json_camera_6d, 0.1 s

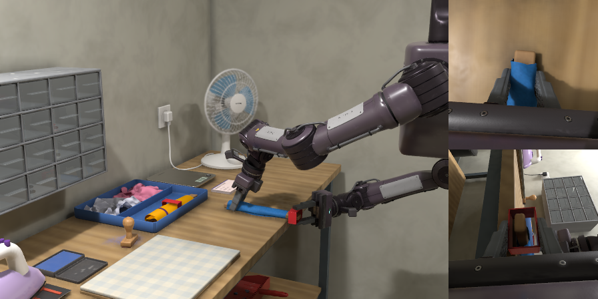R 222 199 1573, -86 13 -49, -1 -97 -24, 38. L 39 176 1653, -36 85 39, 44 -21 87, 33. Base. Camera 1405, -1 -97 -24
{"right": {"position": [0.222, 0.199, 1.573], "rotation": [0.505, 0.204, -0.839, -0.007, -0.971, -0.240], "gripper": 0.038}, "left": {"position": [0.039, 0.176, 1.653], "rotation": [-0.822, -0.485, 0.298, 0.442, -0.215, 0.871], "gripper": 0.033}, "base": [0.000, 0.000, 0.000]}

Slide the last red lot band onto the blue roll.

{"right": {"position": [0.222, 0.199, 1.573], "rotation": [0.505, 0.204, -0.839, -0.007, -0.971, -0.240], "gripper": 0.035}, "left": {"position": [0.044, 0.177, 1.650], "rotation": [-0.822, -0.486, 0.297, 0.442, -0.216, 0.870], "gripper": 0.031}, "base": [0.000, 0.000, 0.000]}
